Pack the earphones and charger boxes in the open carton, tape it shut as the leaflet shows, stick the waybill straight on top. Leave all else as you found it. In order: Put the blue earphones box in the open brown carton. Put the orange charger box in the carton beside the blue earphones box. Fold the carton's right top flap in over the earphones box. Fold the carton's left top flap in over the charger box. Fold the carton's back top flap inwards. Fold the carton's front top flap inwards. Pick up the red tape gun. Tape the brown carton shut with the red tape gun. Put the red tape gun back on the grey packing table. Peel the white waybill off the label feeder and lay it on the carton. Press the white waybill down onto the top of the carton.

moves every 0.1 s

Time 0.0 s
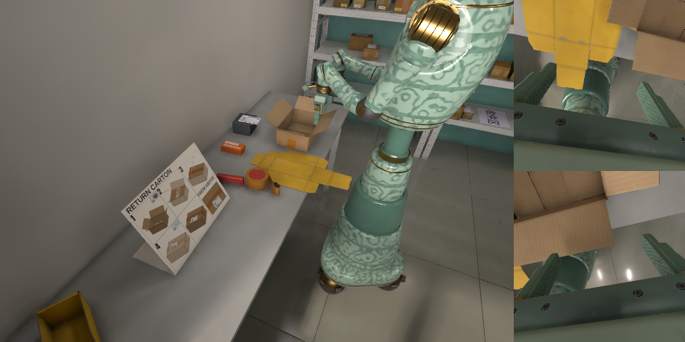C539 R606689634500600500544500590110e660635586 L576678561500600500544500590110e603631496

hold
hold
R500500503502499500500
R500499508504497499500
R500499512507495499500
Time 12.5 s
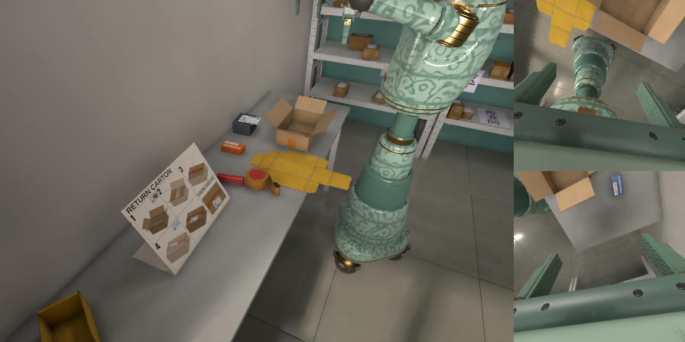C539 R568598690500600500418500558110e636569688 L593600584500600500522501598110e583545514

R500523500e502519503 L500523500e501514500
R501523499e501519503 L501523500e500515500
R501520499e501518502 L501521499e500515500
R500517499e500516502 L501517499e500513500
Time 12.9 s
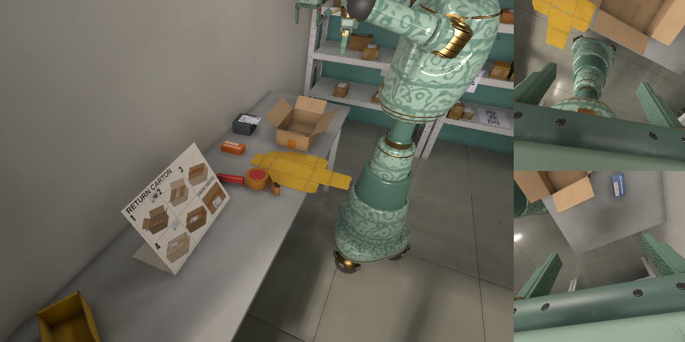C539 R568608690500600500419500558110e636577689 L593610585500600500522500598110e583551514

R500517500e500516502 L501517499e500514500
R501518500e500516502 L501518500e500515501
R501520500e500518502 L500520500e500516501
R500519500e500518502 L500519500e500515501
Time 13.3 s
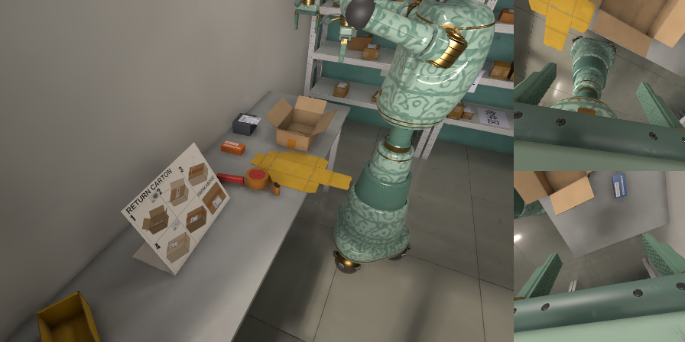C539 R568616690500600500419500558110e636584690 L593618584500600500522500598110e583557514

R500519500e500517502 L500518500e500515501
R501520500e500518502 L500520499e499517501
R501519499e500518502 L501519499e499516501
R500518500e500517502 L501519500e499515501
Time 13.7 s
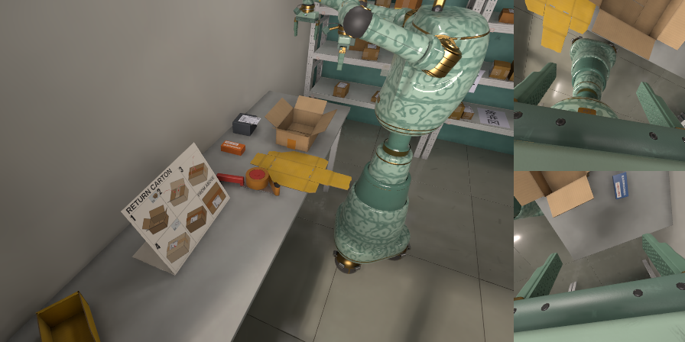C539 R568625689500600500419500558110e637592691 L593626584500600500522500598110e583564514

R500517500e499516502 L501517500e499514501
R501516500e499516502 L500516500e499514501
R501515500e500515502 L500515500e500513501
R501518500e499517503 L501518500e499515501
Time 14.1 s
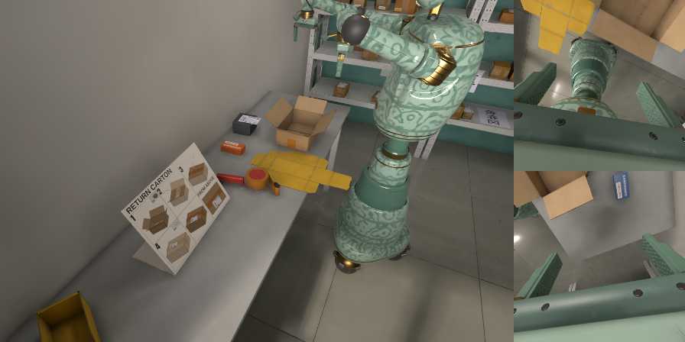C539 R568632690500600501419500558110e637599692 L593633585500600500522500598110e583570514

R500520499e499518503 L501520499e498517501
R500520499500500499500e499518503 L500520499e498517501
R500521500e499520503 L499521500e498518501
R501521500e500521504 L500521500e497519502
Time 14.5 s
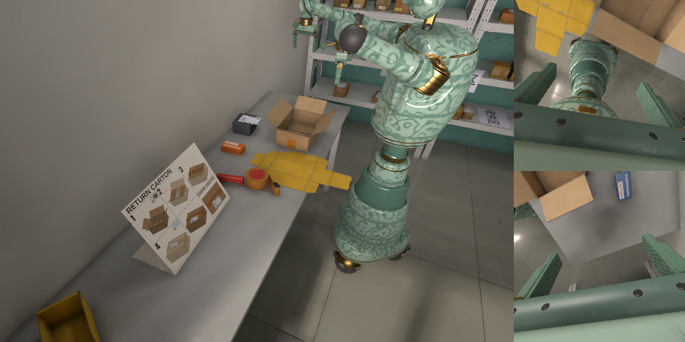C539 R568641689501600501419500558110e636607693 L593642584500600500522500598110e582577514

R501521500e500520504 L501520500e497518501
R500520500e500519504 L501520500e497517501
R500521499e500520504 L500522499e497518501
R500522499e500522505 L500523499e497519502
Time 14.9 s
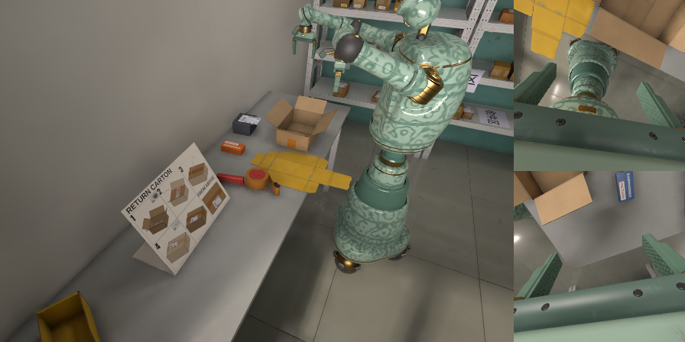C539 R568650690501600501419500558110e636615695 L593651584500600500522500598110e580585515

R501523500e500523505 L500523500500500499500e496519502
R501521500e500521504 L501521500e496518502
R500518500e500518504 L501517500e497515502
R500518500e500518504 L501518499e497516502
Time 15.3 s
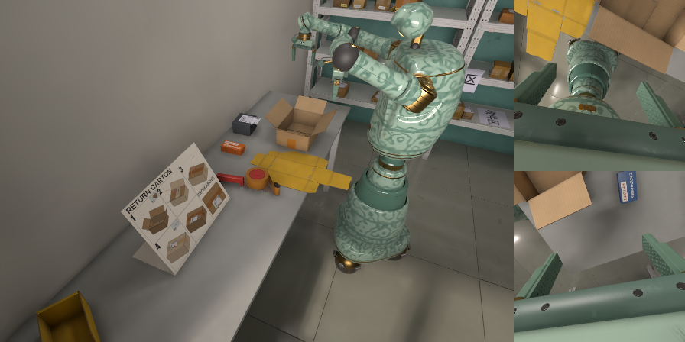C539 R568658690501600501419500558110e636624696 L593659585501600500522500598110e579592515

R501520500e500520505 L500521499e496517502
R501520500e500519505 L499520500e496517502
R500519500e499519504 L500518500e496516502
R501519499e499518504 L501519500e496516502
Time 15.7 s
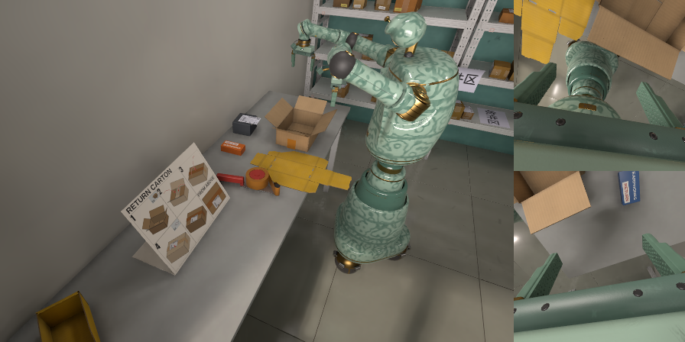C539 R568666690501600501419500558110e636632698 L593668585501600500522500598110e577599516

R501518499e500518504 L501519500e496515502
R501517500e500517504 L501517499e497514502
R500517500499500500500e499517504 L500517499e497514502
R500518500e499517505 L500518500e496515502
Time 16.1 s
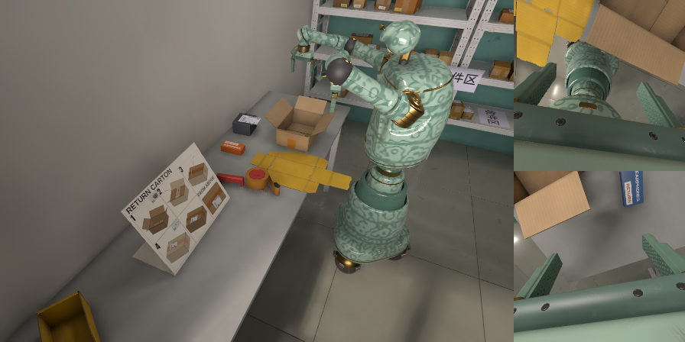C539 R568674690501600501419500558110e636640700 L593675584501600500522500598110e576605517

R501520500e499519505 L501520500e496516503
R501520500e500520505 L501520500e496516503
R501518499e499519505 L501519499e496515503
R501516499e499517505 L501517499e497513503
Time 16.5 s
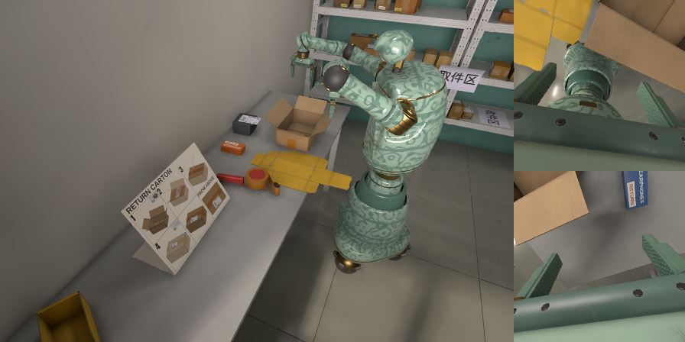C539 R568682690501600500419501558110e636648702 L593684585501600500522500598110e574612517

R501514499e499516504 L501514499500500501500e498512502
R501510500e500512504 L501510500e499508502
R501506500e500508503 L501507500e500504502
R501502500 L501504500e501500501
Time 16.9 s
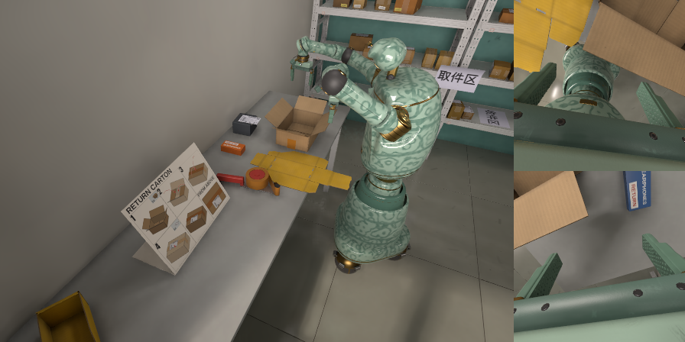C539 R568688690501600500419501558110e636653704 L593689585500600500522500598110e574615518

L502501499e502498501
R501500499
hold
hold
hold
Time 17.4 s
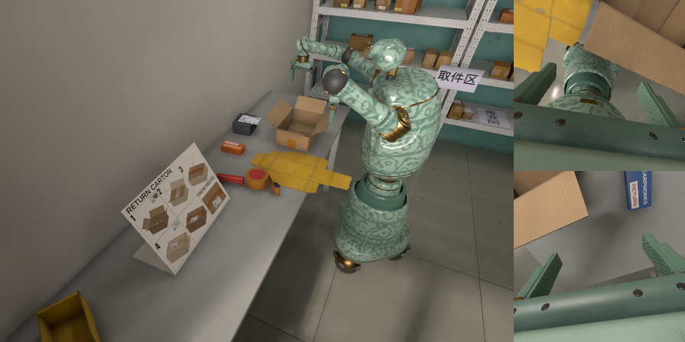C539 R568688689501600500419501558110e636653704 L594690584500600500522500598110e574615518

R484513503500500501500
R467526506
R459533507501499500500 L499501500
R458533507501499501500
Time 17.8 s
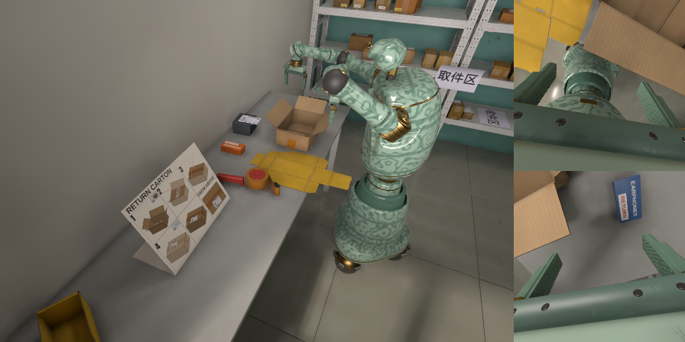C539 R557697691501600500418501558110e627658700 L593690584500600500522500598110e574615518

R459531507
R462529507
R476519504
R491508502
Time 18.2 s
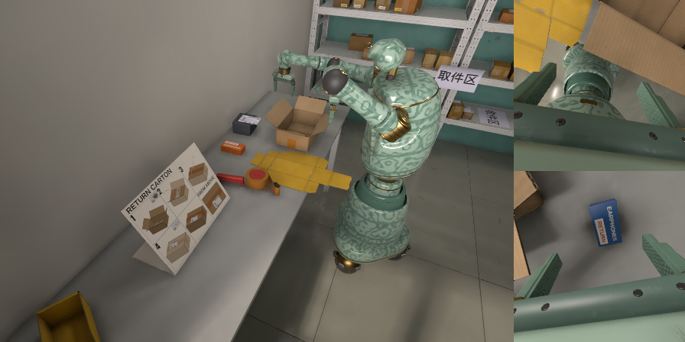C539 R543708694501600500418501557110e614664691 L593690584500600500522500598110e574615518

hold
hold
hold
hold
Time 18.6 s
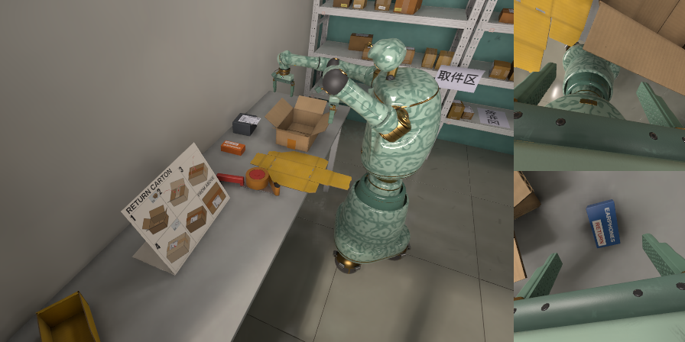C539 R542708694500600500418500557110e614664691 L593690584500600500522500598110e574615518

R500499500
hold
hold
R500500500
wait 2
R500516502500499500479
R499532505
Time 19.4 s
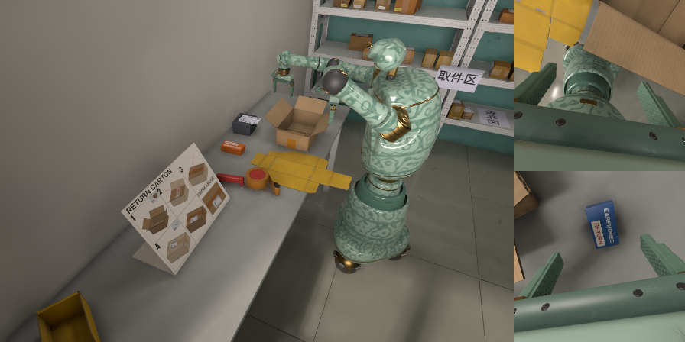C539 R542710694500600500418500557090e614665690 L593690584500600500522500598110e574615518

R499541506
R499537505
R500522503
R500507501
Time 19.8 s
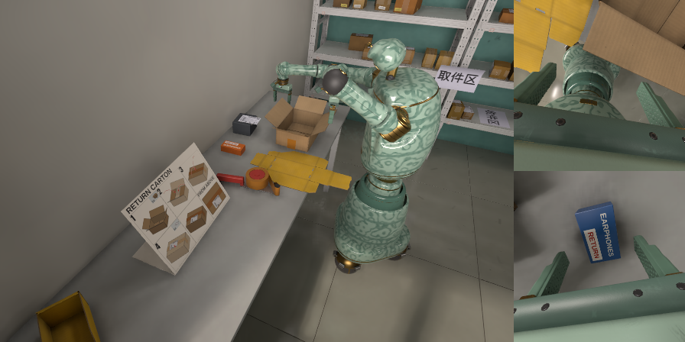C539 R542725697500600500418500557089e614672689 L593690584500600500522500598110e574615518

hold
R500499499
hold
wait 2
R501498499
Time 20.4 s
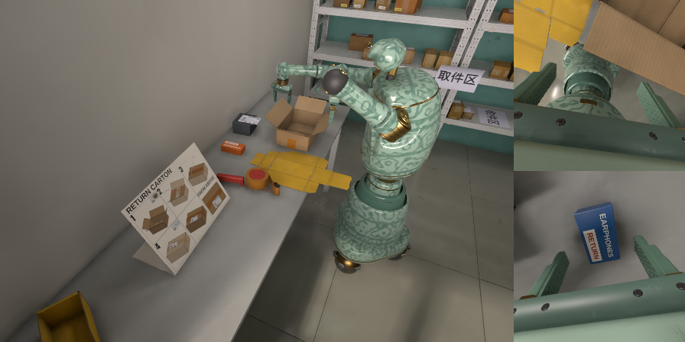C539 R541725697500600500418500557089e614672689 L593690584500600500522500598110e574615518

hold
R500499500
hold
hold
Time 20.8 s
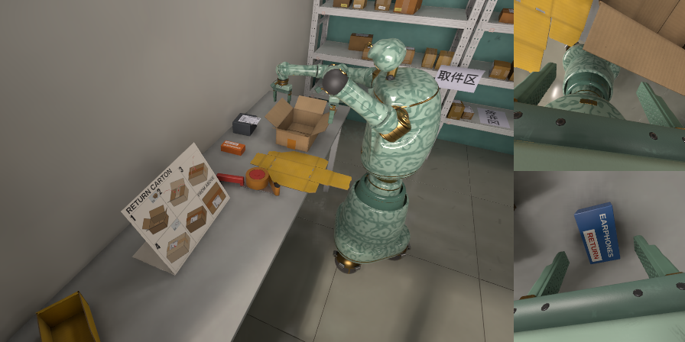C539 R541725697500600500418500557089e614672689 L593690584500600500522500598110e574615518

R501512500
R501525500499501500500
R501528501
R500524501
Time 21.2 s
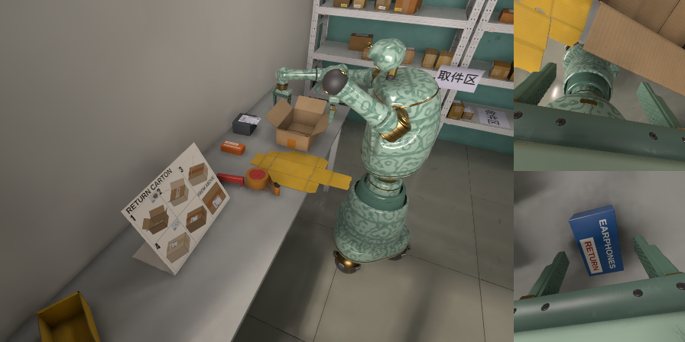C539 R541734697500600499418501558089e613676687 L593690584500600500522500598110e574615518

R501521500
R501520499
R501513500
R500504500
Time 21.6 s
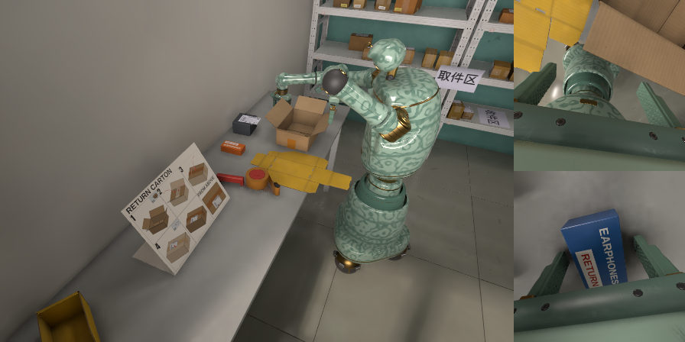C539 R542741697500600499418501558089e613680686 L593690584500600500522500598110e574615518

hold
hold
R501499500500500500497
hold
R500499500500500500497
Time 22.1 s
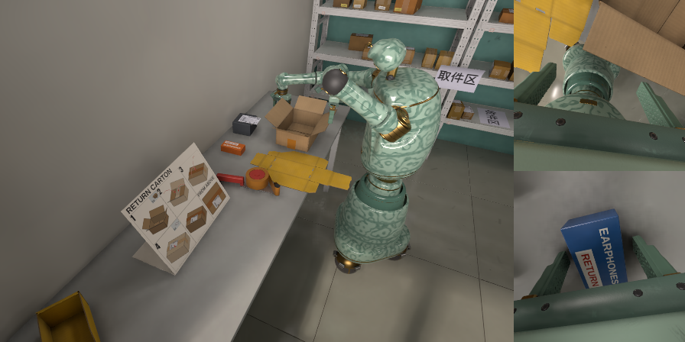C539 R542741697500600499418501558086e613680686 L593690584500600500522500598110e574615518

hold
R500499499500500500497
hold
R501499500500500500497
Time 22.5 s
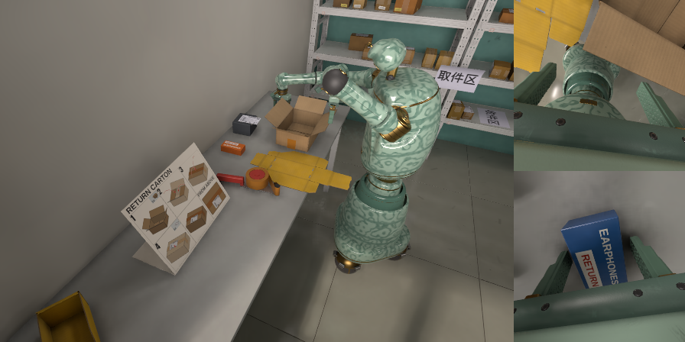C539 R541741697500600499418501558080e613679686 L593690584500600500522500598110e574615518

hold
R500500500500500501497
hold
R501499500500500500497
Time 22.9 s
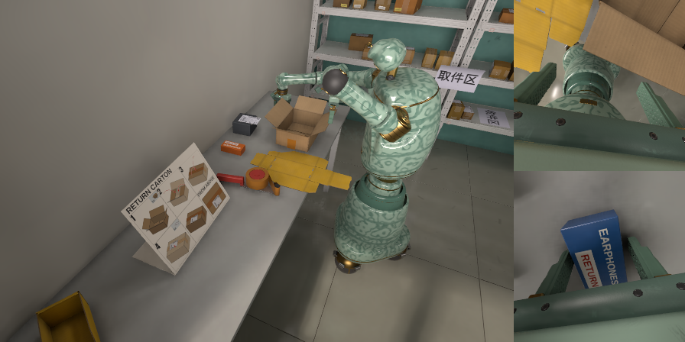C539 R541741697499600499418500558074e613680686 L593690584500600500522500598110e574615518

hold
R501499500500500500497
hold
R500500500500500500497
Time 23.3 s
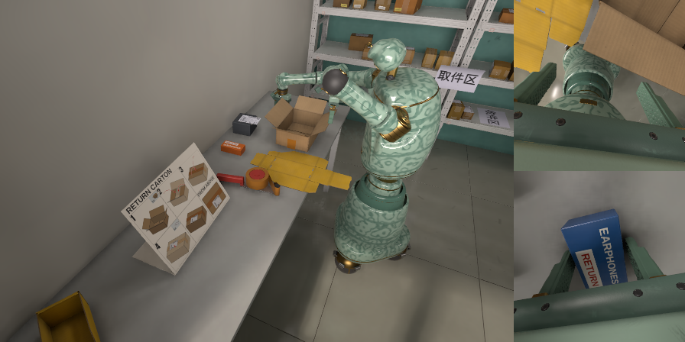C539 R542741697500600499418500558068e613680686 L593690584500600500522500598110e574615518

hold
R500499499500500500497
hold
R501499500501500500497
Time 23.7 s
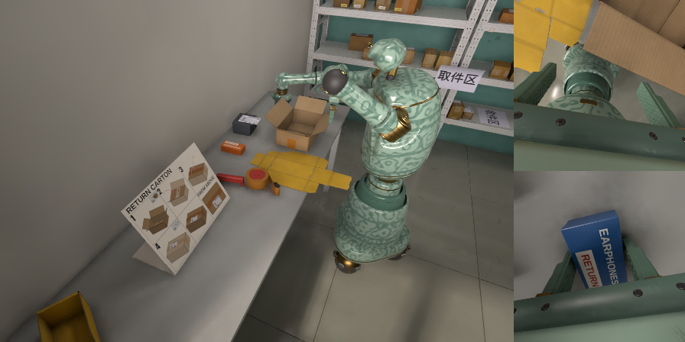C539 R541741697500600499418500558062e613680686 L593690584500600500522500598110e574615518

hold
R501500500500500500497
hold
R500499500500500500497
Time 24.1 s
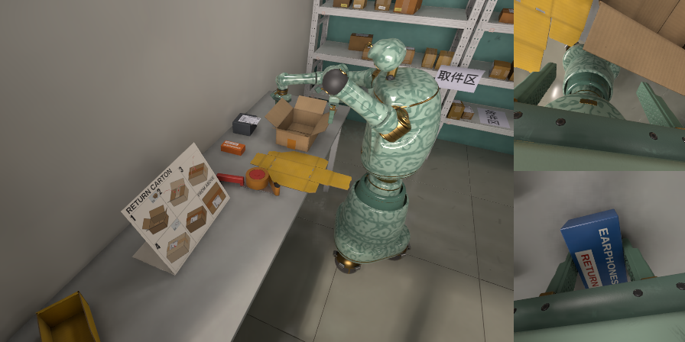C539 R542741697500600500418500558056e613680686 L593690584500600500522500598110e574615518

hold
R500499499500500500497
hold
R501499500500500500497 L499500496
R501499500 L490502477500497500500
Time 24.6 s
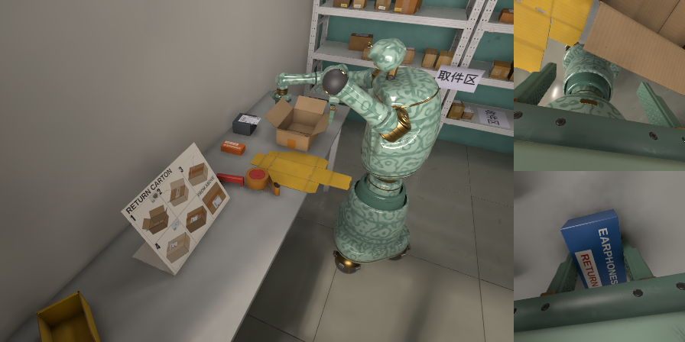C539 R542741697500600500418500558054e613680686 L593690584500600500522500598110e574615518

R501496500500500500497 L479505455500494500500
R500481499 L474506443500493500500
R500464499e502481508 L474506441500493500500
R501454501 L474505442500492501500
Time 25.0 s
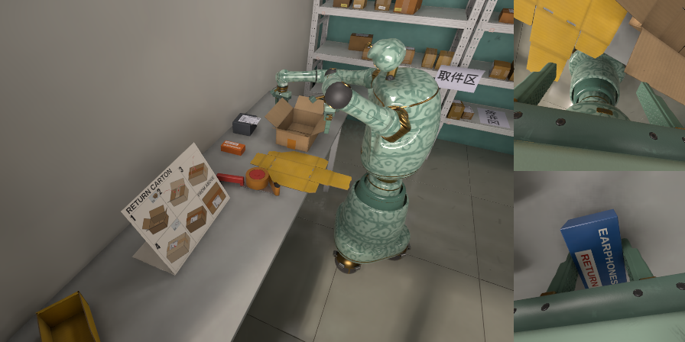C539 R541734697500600500418500558054e613676688 L584693563501600500513500599110e574619494

R501456500 L474506441499492501500
R500473500 L474506441499492500500
R500490500500500500497 L473506442499493500500
L473506442499493501500
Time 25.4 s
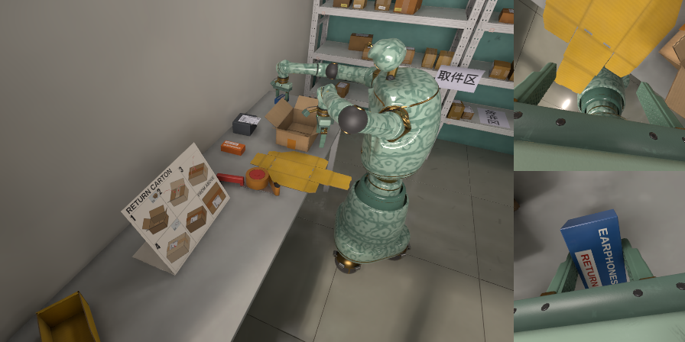C539 R542722697500600500418500558054e614671689 L573695539501600501502499600110e583629468

L474506442499492501500
L474506441499492500500
L474506441499492500500
L474506442499493501500
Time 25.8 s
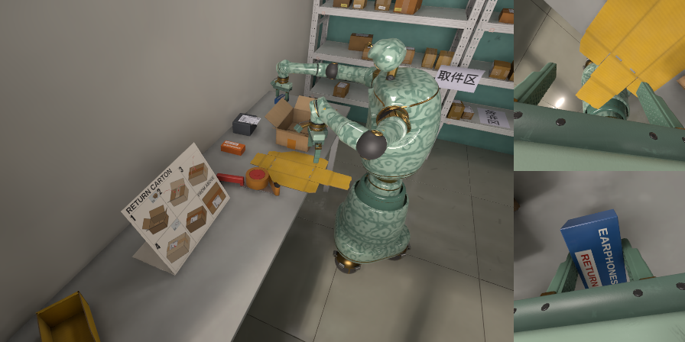C539 R542722697500600500418500558054e614670689 L563698515501600501491499600110e596641451

L474505441499493501500
L474506441499492500500
L474506441499492500500
L474506441499492501500
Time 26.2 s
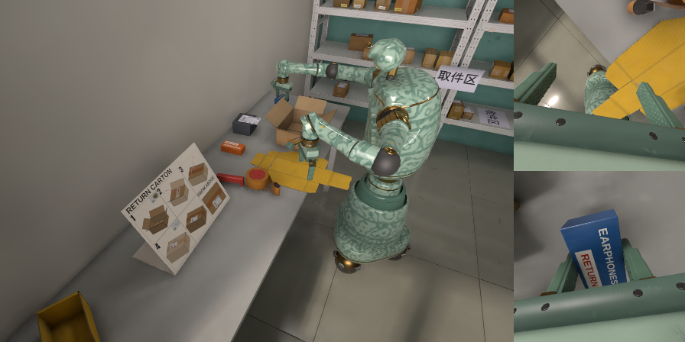C539 R542722697500600500418500558054e614671689 L552701491501600501480499598110e606651443

L474506442499493501500
L474506442499493500500
L474506442499492500500
L474506442499492501500
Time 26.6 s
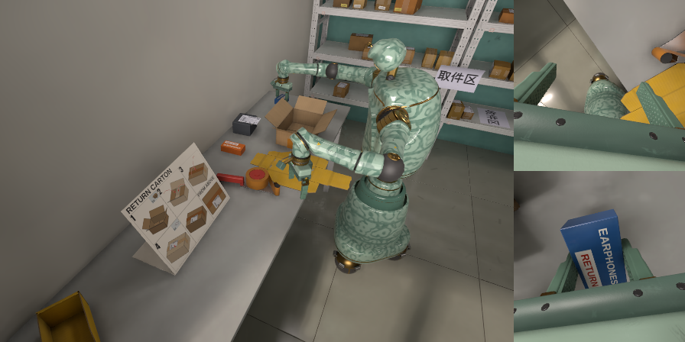C539 R542722697500600500418500558054e614671689 L541704467501600501470500595110e608654442

L474505443499493501500
L473505442499493501500e485492507
L473506442499492501500e479490511
L475506445499493501500e473491516
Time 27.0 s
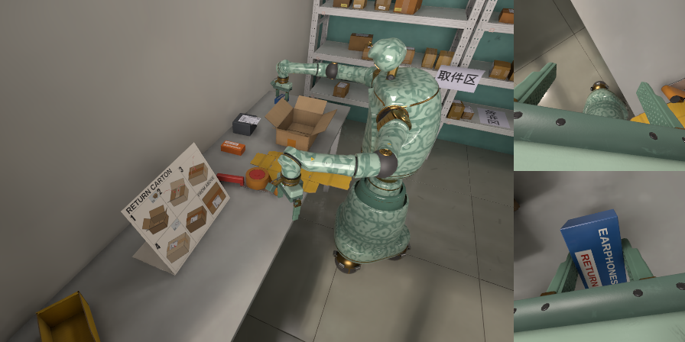C539 R542722697500600500418500558054e614670689 L531707443501600501460500592110e602651445

L476505448499493501500e467496522
L483503466e474502517
L493501486
hold
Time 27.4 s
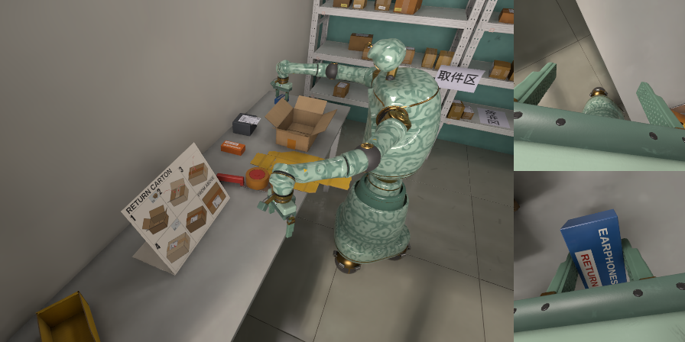C539 R541723697500600500418500558054e614671689 L524709428501600500454500589110e592651451

L499498500500500501500
L500499500
hold
hold
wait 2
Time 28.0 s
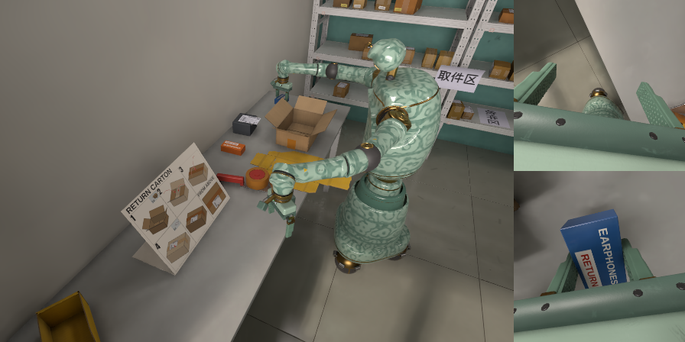C539 R542723697500600500418500558054e614671689 L524709428500600500454500589110e592651451

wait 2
R501499500 B500500498
B500500492
B500500481
R501500501 B500500469
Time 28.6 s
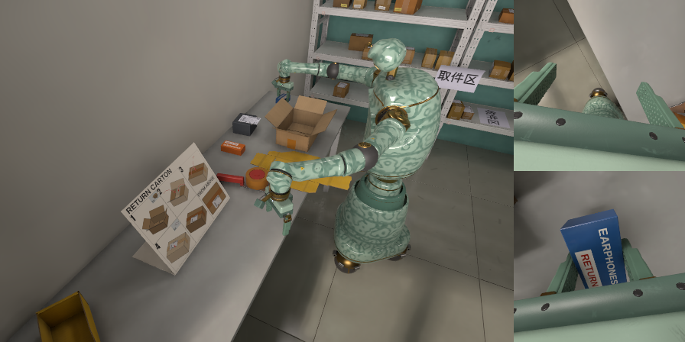C539 R545722700500600500420500560054e617671691 L521709431500600500456500590110e589651453

B500499459
B501499449
B501499440
B500499432
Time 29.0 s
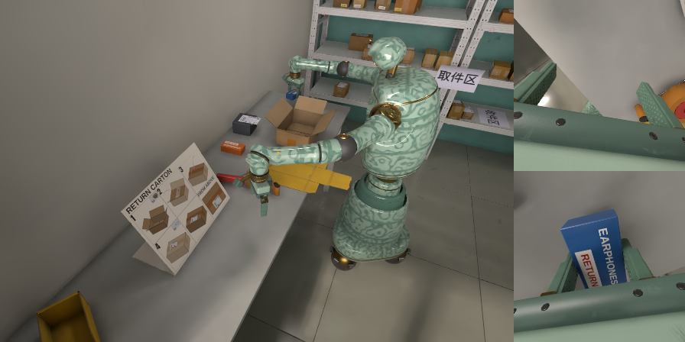C539 R562723716500600500427500569054e635671699 L505709452500600500468500595110e574651468

B500499427
B501499422
B501499419
B500499419
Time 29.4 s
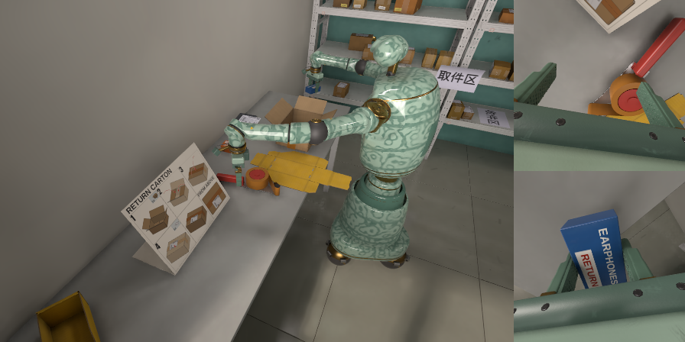C539 R602723740500600500447500585054e666671705 L482709499500600500492500600110e554651494

B500499420
B501499421
B501499425
B501499431
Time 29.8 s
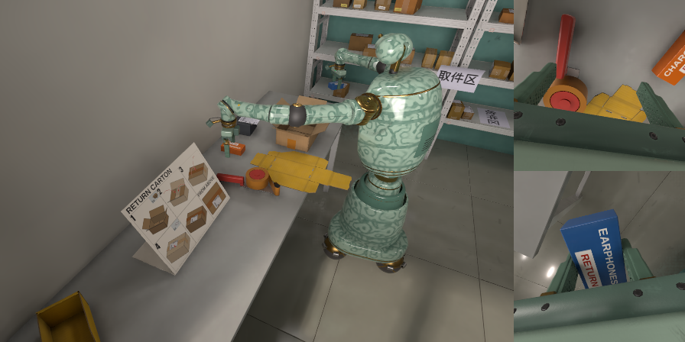C539 R643723753500600500467500595054e698671705 L471709546500600500515500599110e541651525

B500499438
B500499448
B500499457
B500500467
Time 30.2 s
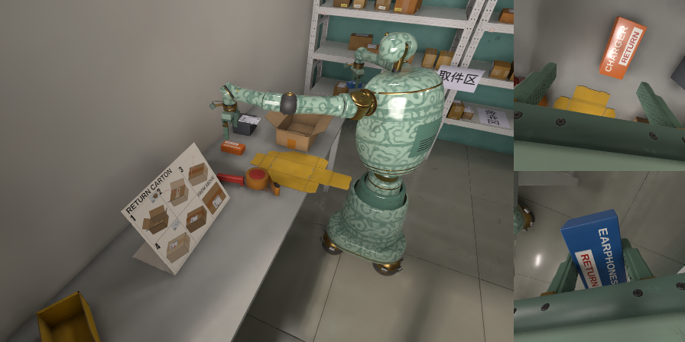C539 R674723757499600500483500599054e719671700 L471709579500600500531500595110e536651548

B500500478
B500500490
hold
hold
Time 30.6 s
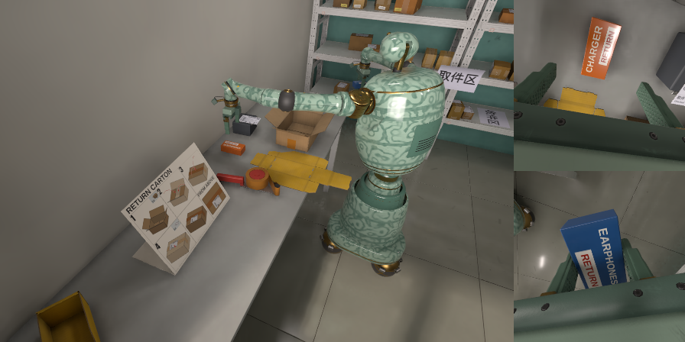C539 R682723757499600500487500599054e725671698 L471709588500600500534500594110e535651553

L499517499500501500497
L499535500
L499544500500501500497
L499540499500502500500
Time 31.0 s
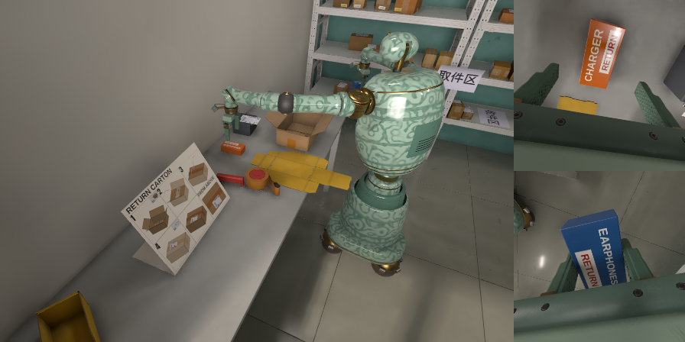C539 R681723757500600500487500599054e725671698 L471720587500600500535500594104e534655555

L499525499500501500497
L500508499
L500499500501500501497
hold
